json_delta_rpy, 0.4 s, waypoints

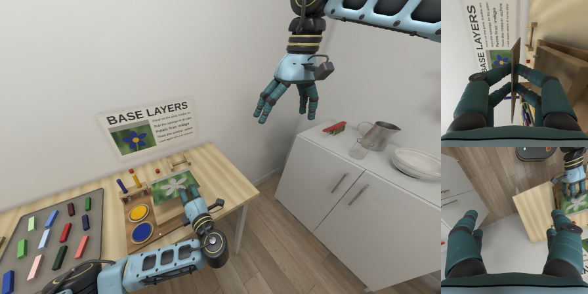R 465 -232 387, 0 0 -100, 0 100 0, 112, tips 19 -66 131, 19 66 131, -19 66 131, -19 -66 131. L 485 58 103, 92 37 -9, -8 -4 -100, 0, tips 19 5 127, 19 -7 130, -19 -7 130, -19 5 128. Base. Camera 139 -15 548, 79 -12 -60, -16 -99 0

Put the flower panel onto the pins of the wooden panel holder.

{"right": {"position": {"x": -0.1, "y": 0.1, "z": 0.1}, "rotation": {"roll": -0.1, "pitch": 0.0, "yaw": 0.0}}, "left": {"position": {"x": -44.5, "y": -1.2, "z": -17.9}, "rotation": {"roll": 1.3, "pitch": -2.6, "yaw": 0.5}, "thumb": {"thumb_x": 0.0, "thumb_y": -19.0, "thumb_z": -11.1}, "index": {"index_x": 0.0, "index_y": 36.6, "index_z": -29.6}, "middle": {"middle_x": 0.0, "middle_y": 37.0, "middle_z": -31.0}, "ring": {"ring_x": 0.0, "ring_y": -31.5, "ring_z": -23.5}}, "base": {"forward": 0.1, "left": 0.3, "turn_left": 0.0}}
